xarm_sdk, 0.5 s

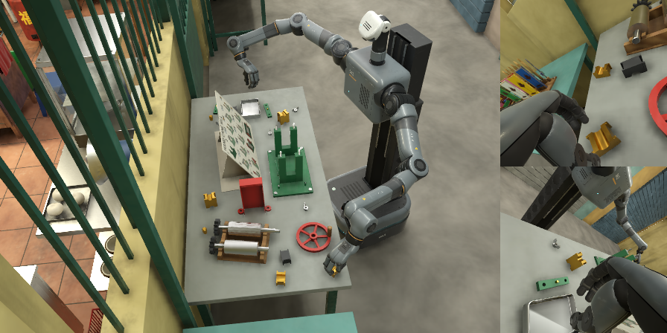R 492 -448 150, 19 15 -97, -44 90 5, 26, tips 17 25 124, 25 68 125, 6 68 124, -14 68 121. L 602 636 60, 1 0 -100, -96 -26 -1, 48, tips 17 -14 123, 27 -79 124, 6 -79 124, -13 -40 67. Base. Camera 1110 1358 1547, -20 -65 -73, -92 38 -9
right.set_servo_cartesian([492.4, -448.2, 149.9, 176.8, 13.6, -154.9])
right.set_gripper_position(234)
right.move_thumb(16.6, 25.3, 123.7)
right.move_index(25.4, 68.0, 124.8)
right.move_middle(5.6, 68.3, 124.3)
right.move_ring(-14.5, 68.2, 121.2)
left.set_servo_cartesian([602.0, 635.9, 60.3, -179.5, -0.2, -74.7])
left.set_gripper_position(428)
left.move_thumb(17.1, -14.4, 123.5)
left.move_index(26.5, -79.3, 124.4)
left.move_middle(5.6, -79.1, 124.1)
left.move_ring(-13.1, -40.4, 66.6)
base.move(0.0, 0.0, 0.0)

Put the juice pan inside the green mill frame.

right.set_servo_cartesian([495.2, -469.0, 103.0, 167.7, 8.1, -175.2])
right.set_gripper_position(229)
right.move_thumb(16.5, 25.3, 123.8)
right.move_index(25.1, 68.1, 125.0)
right.move_middle(5.6, 67.7, 124.2)
right.move_ring(-14.8, 68.7, 121.2)
left.set_servo_cartesian([602.1, 636.0, 60.1, -179.5, -0.2, -74.7])
left.set_gripper_position(431)
left.move_thumb(17.1, -14.1, 123.5)
left.move_index(26.3, -79.4, 124.4)
left.move_middle(5.6, -79.3, 124.2)
left.move_ring(-13.1, -40.3, 65.9)
